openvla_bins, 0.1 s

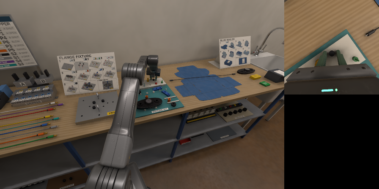R 101 -138 1088, 9 48 87, 97 15 -18, 32. Camera 627, 0 -77 -63

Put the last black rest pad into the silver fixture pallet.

128 128 128 128 128 128 20
